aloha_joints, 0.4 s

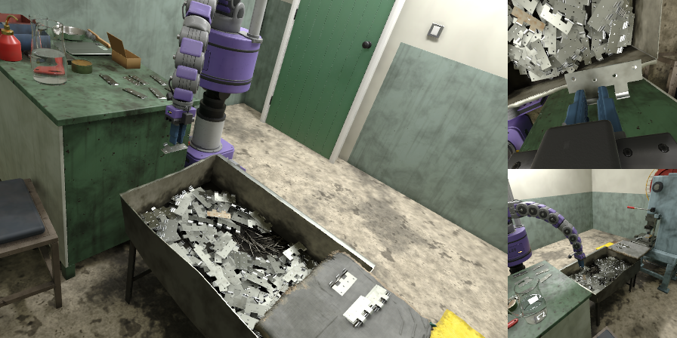R joints -16 28 -15 12 3 13 -46, 546 380 743, 8 7 -99, 100 1 8, 17. Torso joints 138. Base. Camera 1277 1230 1344, -72 -48 -50, -65 72 24
[-0.284, 0.496, -0.264, 0.213, 0.045, 0.229, -0.807, 0.18, 0.138, 0.000, 0.000, 0.000]

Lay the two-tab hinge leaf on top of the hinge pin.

[-0.285, 0.496, -0.264, 0.213, 0.043, 0.229, -0.805, 0.00, 0.138, -0.010, 0.077, -0.001]
